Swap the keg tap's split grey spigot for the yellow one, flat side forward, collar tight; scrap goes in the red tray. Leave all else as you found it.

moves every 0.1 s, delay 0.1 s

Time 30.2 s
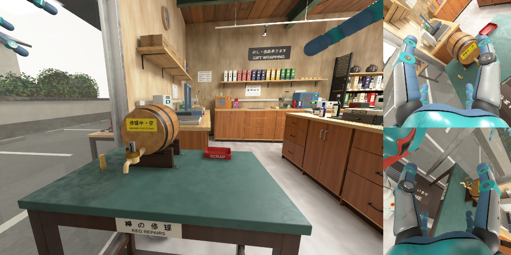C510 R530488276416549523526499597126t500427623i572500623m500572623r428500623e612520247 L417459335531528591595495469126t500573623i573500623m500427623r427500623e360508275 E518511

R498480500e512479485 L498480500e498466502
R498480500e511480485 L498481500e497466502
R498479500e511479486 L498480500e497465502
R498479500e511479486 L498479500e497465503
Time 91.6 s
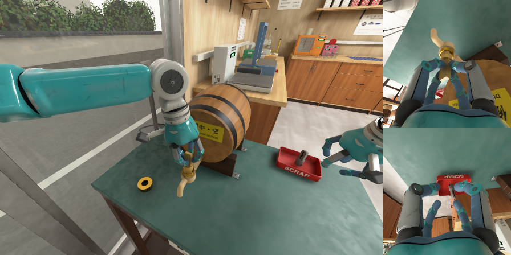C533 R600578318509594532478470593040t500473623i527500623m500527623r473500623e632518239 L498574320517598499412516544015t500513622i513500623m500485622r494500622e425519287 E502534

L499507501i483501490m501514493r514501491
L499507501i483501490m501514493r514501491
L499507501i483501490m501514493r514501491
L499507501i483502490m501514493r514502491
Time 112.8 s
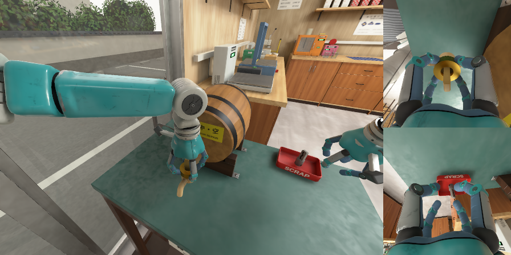C533 R600578318509594532478470593040t500473623i527500623m500527623r473500623e632518239 L498584319500600501492499600042t500527623i527500623m500472623r472500623e434514290 E502534

L500502500500547500500
L500502500500535499500
L499502500499519499500
hold
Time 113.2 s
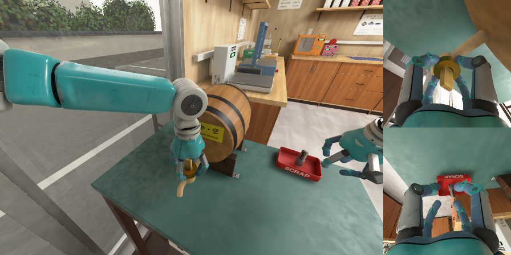C533 R600578318509594532478470593040t500473623i527500623m500527623r473500623e632518239 L498584319500600501551499586042t500527623i527500623m500472623r472500623e434512291 E502534

hold
L499502500500500500500
Lt500482493i476500489m500525489r524500489
L500502500500499500500t500494498i491500497m500509497r509500497
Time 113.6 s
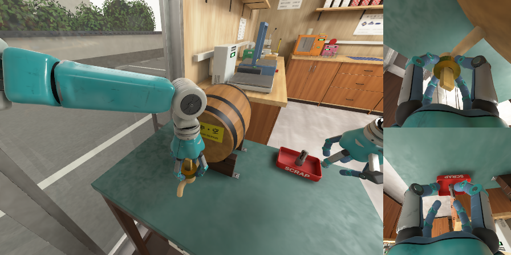C533 R600578318509594532478470593040t500473623i527500623m500527623r473500623e632518239 L498584319500600501554499584042t500527623i527500623m500472623r472500623e434512291 E502534

L500502501t500501500i501500500m500499500r499500500
Lt500502500i502500500m500498500r498500500
L499502501500497500500t500503500i503500500m500497500r497500500
L499502501500487500500t500504500i503500500m500497500r496500500
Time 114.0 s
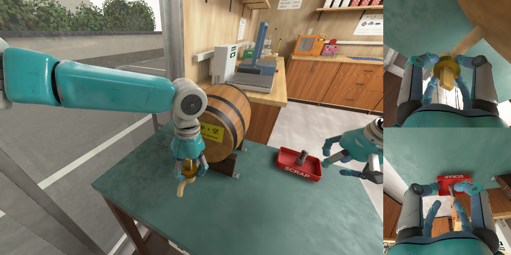C533 R600578318509594532478470593040t500473623i527500623m500527623r473500623e632518239 L498584319500600501553499585047t500530623i530500623m500469623r470500623e434512291 E502534

L499502501499475500500t500506500i506500500m500495500r495500500
L499501501499459500500i505500500m500496500
L499501501500447500500r497500500
L500501501500442500500m500499500
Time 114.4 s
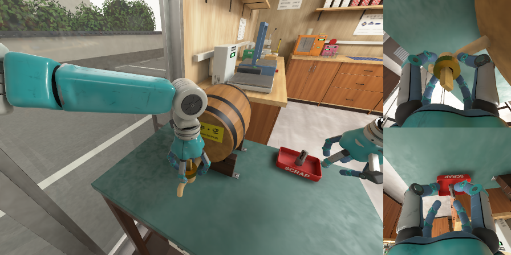C533 R600578318509594532478470593040t500473623i527500623m500527623r473500623e632518239 L498584319500600501498499600058t500536623i535500623m500465623r465500623e434515290 E502534

L499502501500441501500
L499502502500441501500
L499502502500441500500
L499501501500441500500e501508495
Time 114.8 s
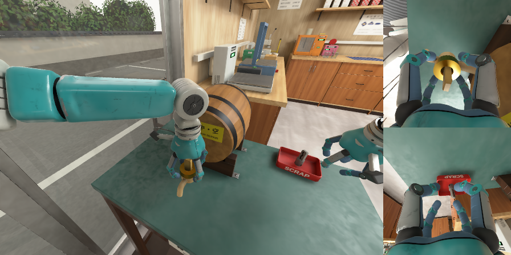C533 R600578318509594532478470593040t500473623i527500623m500527623r473500623e632518239 L498584319499600501429499571058t500536623i536500623m500464623r465500623e435519287 E502534

L499501500499441500500
L500501501499441500500
L499502502500440500500
L499501501500440500500
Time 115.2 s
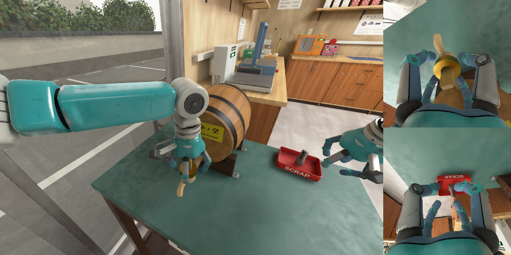C533 R600577318509594532478470593040t500473623i527500623m500527623r473500623e632518239 L498584319500600500400499491058t500536623i536500623m500464623r464500623e436524283 E502534

L499501501500441500500
L500502501500441500500
L500502501500440500500
L499501501499440501500
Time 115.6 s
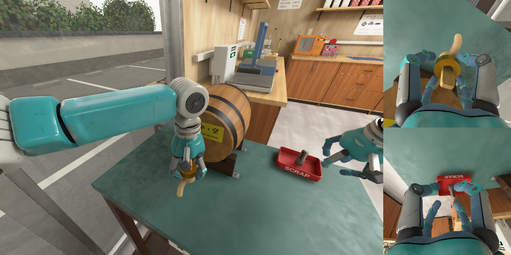C533 R600577318509594532478470593040t500473623i527500623m500527623r473500623e632518239 L499584319500600500454500411058t500536623i536500623m500464623r464500623e438529278 E502534

L499501501499441500500
L499502501500441500500
L499502501500441501500e508508489
L500501501500441501500
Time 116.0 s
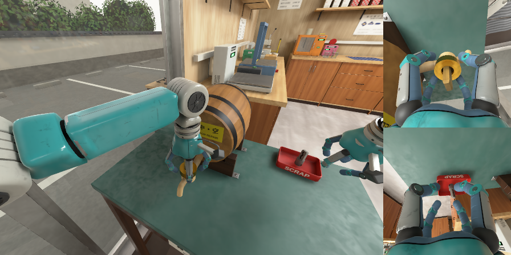C533 R600577318509594532478470593040t500473623i527500623m500527623r473500623e632518239 L498584319500600499539499408058t500536623i536500623m500464623r464500623e443534273 E502534

L499501501500443500500
L499502501500452500500
L499502501500466500500
L500501501500482500500
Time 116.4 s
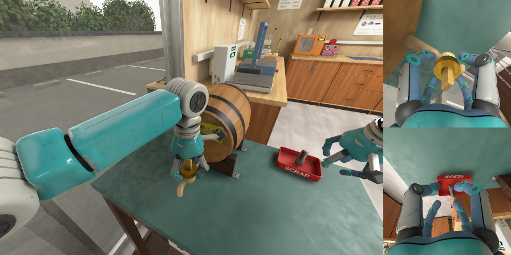C533 R600577318509594532478470593040t500473623i527500623m500527623r473500623e632518240 L499584319500600499587499450058t500536623i536500623m500464623r464500623e447536269 E502534

L499501501500494500500
hold
L499502501500500500500
Lt500496500i496500500m500504500r504500500
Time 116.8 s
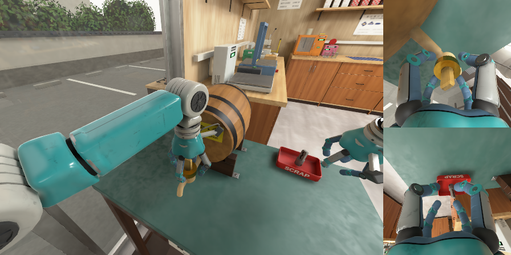C533 R600578318509594532478470593040t500473623i527500623m500527623r473500623e632518239 L498583319500600500591499459058t500536623i536500623m500464623r464500623e447537268 E502534

Lt500489500i489500500m500511500r511500500
L500501501500501500500t500494499i491500498m500509498r509500498
Lt500498500i498500500m500502500r502500500
Lt500497499i497500499m500504499r504500499
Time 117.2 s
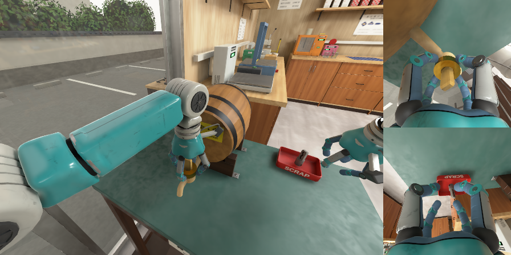C533 R600577318509594532478470593040t500473623i527500623m500527623r473500623e632518240 L498584319500600500591500459046t500529623i529500623m500470623r470500623e447537268 E502534

Lt500488496i484500494m500517494r517500494
L500501502500502500500t500480492i472500488m500529487r528500488
L499502502500512500500t500477489i469500484m500533483r533500483
L499501501500525499500t500478490
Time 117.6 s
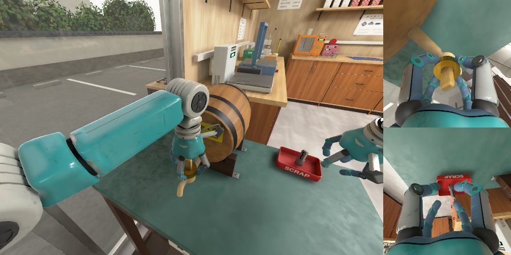C533 R600577318509594532478470593040t500473623i527500623m500527623r473500623e632518240 L499584319500600500588500452042t500527622i527500622m500472623r471500623e447536269 E502534

L499501501500541499500
L499501502500552500500r531500484
L499501502500558500500
L499501502500560499500e487488516
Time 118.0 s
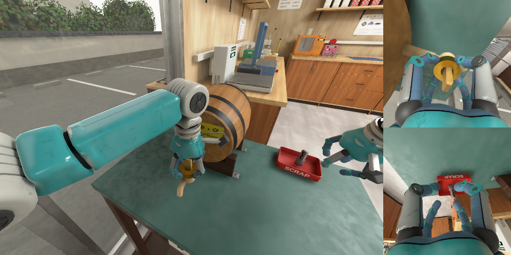C533 R600577318509594532478470593040t500473623i527500623m500527623r473500623e632518240 L499584319500600500546500411042t500527622i527500622m500472623r472500622e443534273 E502534

L499501502500559499500
L499501502500559499500
L500501502500560500500
L500501502500560500500
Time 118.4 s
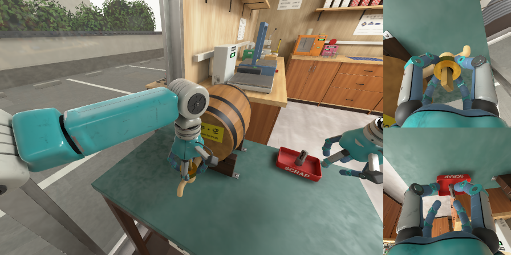C533 R600578318509594532478470593040t500473623i527500623m500527623r473500623e632518240 L498584319500600500460499408042t500527622i527500622m500472623r472500622e439529279 E502534

L500501502500559499500
L500501502500559499500
L500502502500560499500
L500502502500560499500
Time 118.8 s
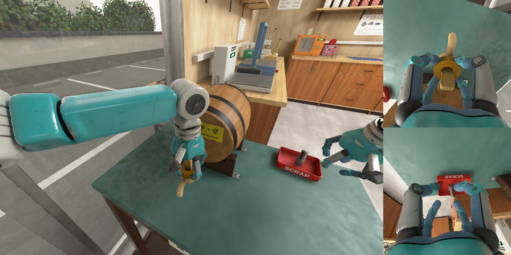C533 R600578318509594532478470593040t500473623i527500623m500527623r473500623e632518240 L498584319499600500402499483042t500527622i527500622m500472623r472500622e436524283 E502534

L500502502500560499500
L500502502500560500500
L500502502500560500500
L500502502500559499500
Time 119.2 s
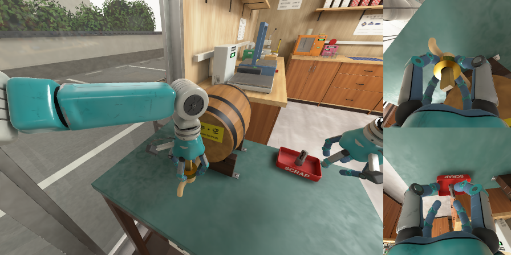C533 R600578318509594532478470593040t500473623i527500623m500527623r473500623e632518240 L498584319499600501418499557042t500527622i527500622m500472623r472500622e435519287 E502534

L500502501500560499500
L500502501500560500500
L500502501500560500500
L500502501500557499500
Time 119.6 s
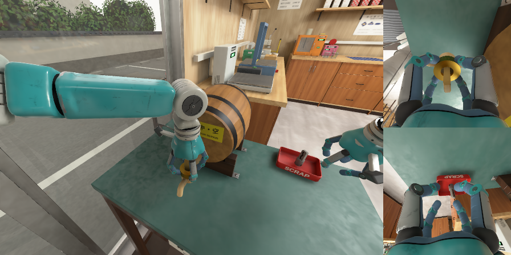C533 R600578318509594532478470593040t500473623i527500623m500527623r473500623e632518239 L498584319500600501492499600042t500527622i527500622m500472623r472500622e434514290 E502534

L500502501500547499500
L500502501500534500500
L500502501500519500500
hold
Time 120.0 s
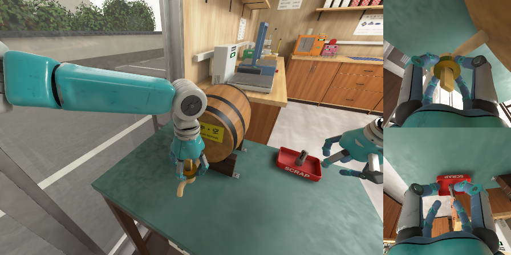C533 R600578318509594532478470593040t500473623i527500623m500527623r473500623e632518239 L498584319500600501551499586042t500527622i527500622m500472623r472500622e434512291 E502534

hold
hold
Lt500489496i484500494m500517494r517500494
L500502500t500501500i499500500m500501500r501500500
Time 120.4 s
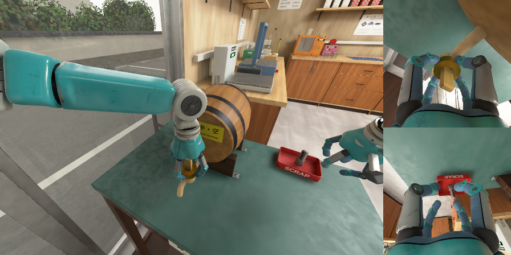C533 R600578318509594532478470593040t500473623i527500623m500527623r473500623e632518239 L498584319500600501553499585042t500527622i527500622m500472623r472500622e434512291 E502534

Lt500502500i501500500m500499500r499500500
L500502500499497500500t500503500i502500500m500498500r497500500
L500502500499488500500t500503500i503500500m500497500r497500500
L499502501500475500500t500505500i505500500m500495500r495500500e500501500
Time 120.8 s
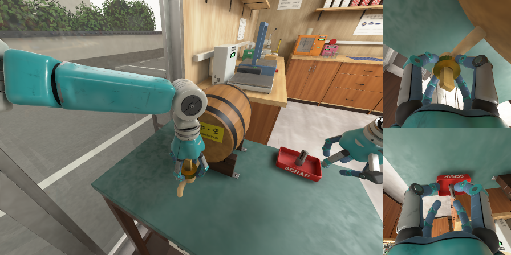C533 R600578318509594532478470593040t500473623i527500623m500527623r473500623e632518239 L499584319500600500550500587048t500530623i531500623m500469623r470500623e434512291 E502534

L499502501500460500500i505500500m500495500
L498501501500447500500t500503500
L499502501499442501500r498500500
L499502502499441501500t500501500
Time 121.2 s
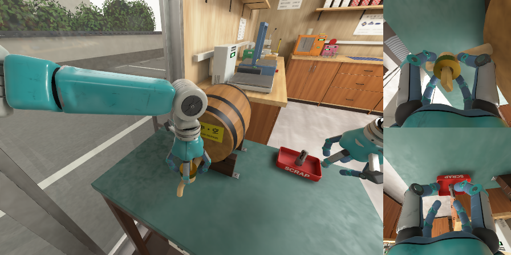C533 R600578318509594532478470593040t500473623i527500623m500527623r473500623e632518239 L498584319500600501488499599057t500535623i535500623m500465623r465500623e434515289 E502534

L499502501500440500500
L499501501500440500500
L499501501500440500500
L499501502500440501500
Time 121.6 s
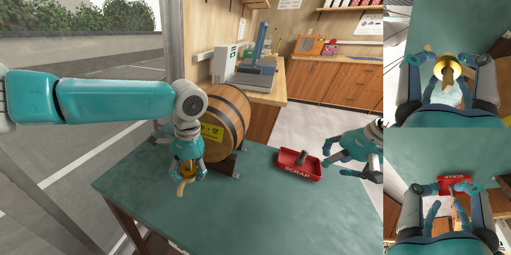C533 R600578318509594532478470593040t500473623i527500623m500527623r473500623e632518239 L498584319500600500416500554058t500535623i536500623m500464623r465500623e435520286 E502534

L500501502500441501500
L500502501500441500500
L499502500500440500500
L499501501499441500500e503509492
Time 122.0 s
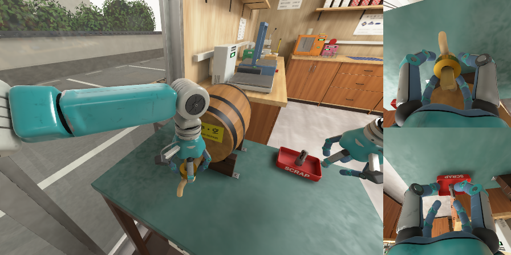C533 R600578318509594532478470593040t500473623i527500623m500527623r473500623e632518239 L498584319499600500409499459058t500535623i536500623m500464623r465500623e437526282 E502534

L499501502500441500500
L499502502500440500500
L499502501500440500500
L500501501500440500500
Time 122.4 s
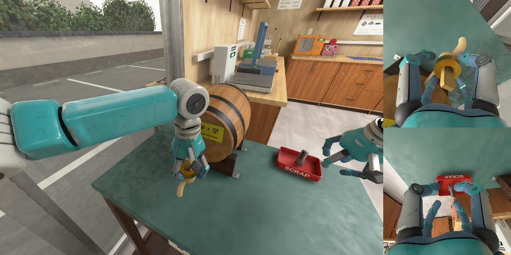C533 R600577318509594532478470593040t500473623i527500623m500527623r473500623e632518239 L498584319500600500473500404058t500535623i536500623m500464623r465500623e439530277 E502534

L500501501500440500500
L499502501500441500500
L499502501499440500500
L499501501499443500500e510507489
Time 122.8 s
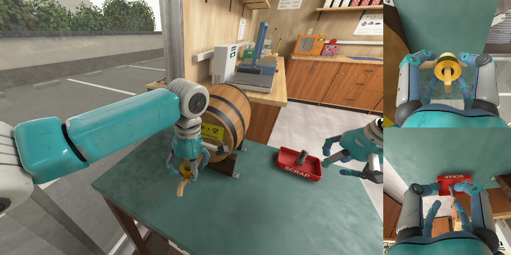C533 R600577318509594532478470593040t500473623i527500623m500527623r473500623e632518239 L499584319500600500549500413058t500535623i536500623m500464623r465500623e444535272 E502534

L499501501500453501500
L499502501500466501500
L500502501500482500500
L499502501500494500500
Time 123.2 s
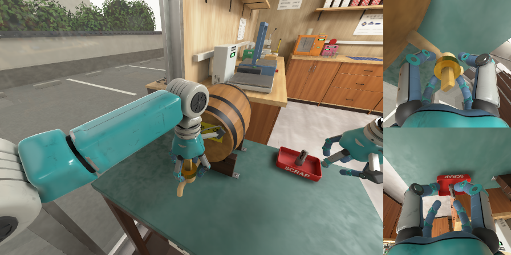C533 R600577318509594532478470593040t500473623i527500623m500527623r473500623e632518239 L499584319500600499591500457058t500535623i536500623m500464623r465500623e447536268 E502534

hold
hold
L499501501t500497500i497500500m500504500r504500500
Lt500489500i489500500m500511500r511500500
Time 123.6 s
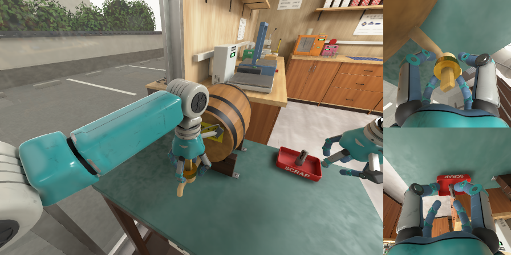C533 R600577318509594532478470593040t500473623i527500623m500527623r473500623e632518239 L499584319500600500591500459058t500535623i536500623m500464623r465500623e447536268 E502534

L499501501500501500500t500495499i492500498m500509498r508500498
Lt500499500i499500500m500502500r502500500
Lt500498500i497500500m500504499r504500499
L499501501500502500500t500487496i483500495m500518494r518500494
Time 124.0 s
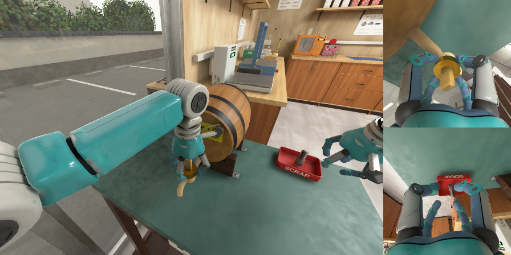C533 R600577318509594532478470593040t500473623i527500623m500527623r473500623e632518239 L498584319500600500591500459047t500530623i531500622m500470623r469500623e447536268 E502534

L499501501500511499500t500478491i470500487m500531486r531500486
L499502501500523499500t500476488i466500482m500535481r535500481
L499502501500537500500
L499501501500549500500i468500482
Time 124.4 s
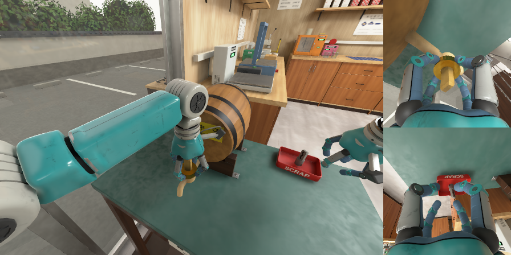C533 R600577318509594532478470593040t500473623i527500623m500527623r473500623e632518240 L498584319500600500579500438042t500527622i528500622m500472623r472500622e445535270 E502534

L499501501500554500500
L499502502500555499500e488489515
L499501502500555499500
L499501502500555499500
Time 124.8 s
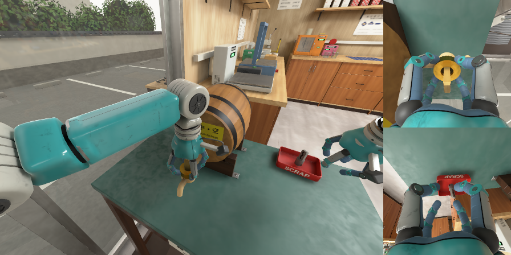C533 R600577318509594532478470593040t500473623i527500623m500527623r473500623e632518240 L498584319500600500501500400042t500527622i528500622m500472623r472500622e440531276 E502534

L499502502500555500500
L500502502500555500500
L500502501500555500500
L500502501500555499500
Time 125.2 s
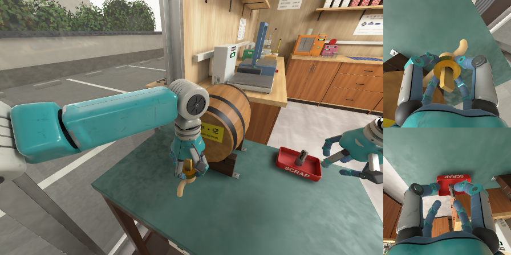C533 R600578318509594532478470593040t500473623i527500623m500527623r473500623e632518240 L498584319499600500428500430042t500527622i528500622m500472623r472500622e438527281 E502534

L500502501499556499500
L500502501499555500500
L500502501500555500500
L500502501500556499500
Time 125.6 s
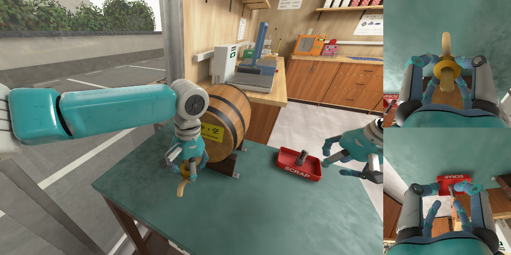C533 R600578318509594532478470593040t500473623i527500623m500527623r473500623e632518239 L498584319499600500400499504042t500527622i528500622m500472623r472500622e436523284 E502534

L500502501500556499500
L500502501500555500500
L500502501500555500500
L500502501500553500500
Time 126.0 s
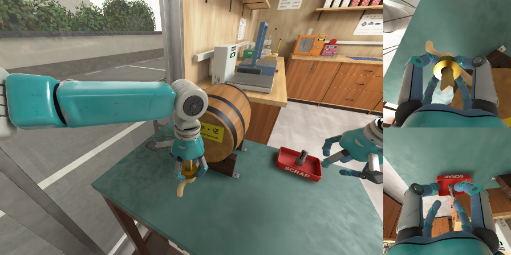C533 R600578318509594532478470593040t500473623i527500623m500527623r473500623e632518239 L498584319499600501428499569042t500527622i528500622m500472623r472500622e435518288 E502534

L500502501500544500500
L500502501499534500500
L500502500499525500500
L500502500500519499500
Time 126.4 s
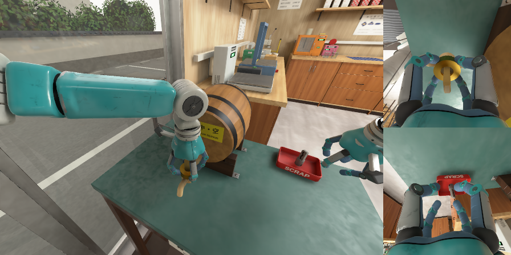C533 R600578318509594532478470593040t500473623i527500623m500527623r473500623e632518239 L498584319499600500479500598042t500527622i528500622m500472623r472500622e435515289 E502534

L500502500500517499500
L500502500500518500500
L500502500500518500500
L500502500500517500500
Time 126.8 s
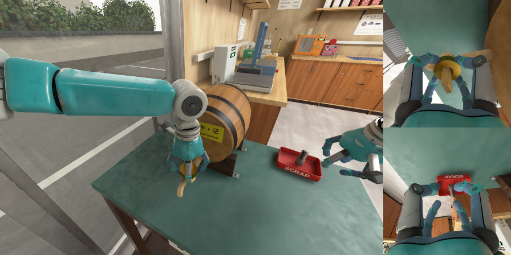C533 R600578318509594532478470593040t500473623i527500623m500527623r473500623e632518239 L498584319500600501505499600042t500527622i528500622m500472623r472500622e434514290 E502534

L500502500500513500500
L500502500500509500500
L499501501500499500500
hold
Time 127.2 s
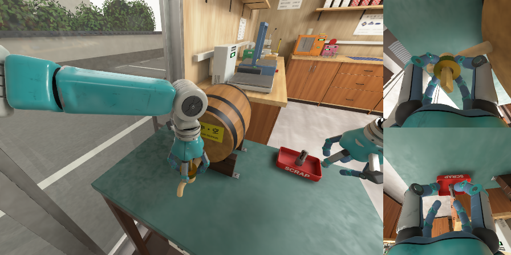C533 R600578318509594532478470593040t500473623i527500623m500527623r473500623e632518239 L498584319500600501518499598042t500527622i528500622m500472623r472500622e434514290 E502534

hold
hold
hold
L499502501500502500500t500481492i473499487m500528486r527499487
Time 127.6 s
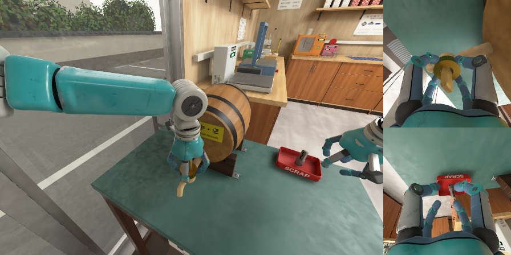C533 R600578318509594532478470593040t500473623i527500623m500527623r473500623e632518239 L498584319500600501515499599042t500527622i528500622m500472623r472500622e434514290 E502534

Lt500493497i489500496m500512496r511500496
L499501501500502500500t500501500i501500500m500499500r499500500
Lt500502500i502500500m500498500r498500500
L499495501t500503500i503500500m500497500r497500500
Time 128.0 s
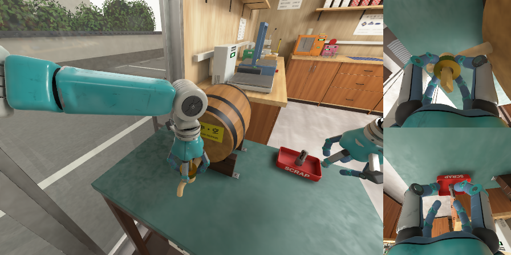C533 R600578318509594532478470593040t500473623i527500623m500527623r473500623e632518239 L498584319500600501516499599045t500529622i529500622m500471623r471500623e434514290 E502534

L499487501t500503500i503500500m500497500r497500500
L499476501500500500500t500506500i506500500m500494500r494500500
L499470502500498500500
L498472502502491498500
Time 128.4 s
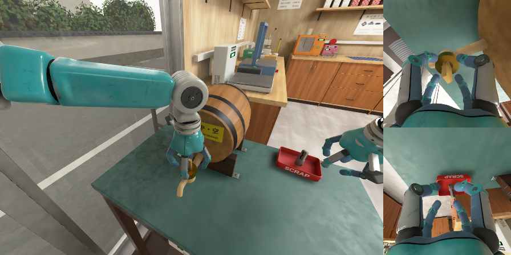C533 R600578318509594532478470593040t500473623i527500623m500527623r473500623e632518239 L498577319500600501516499599054t500534622i534500623m500466623r466500623e432510293 E502534

L495478503504483497500
L492481504505476496500
L489483506505472494500
L487486507505470493500
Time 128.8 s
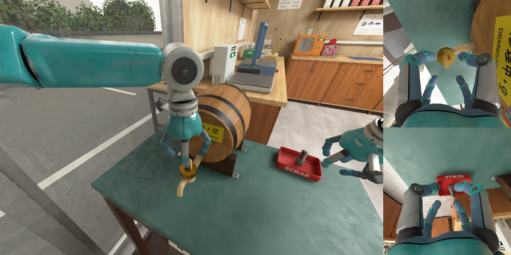C533 R600578318509594532478470593040t500473623i527500623m500527623r473500623e632518239 L496566320504600508488492599059t500536622i536500623m500464623r464500623e424508293 E502534

L486489508505470492500
L485491508505470492500
L484492509504471491500
L486494508503475491500
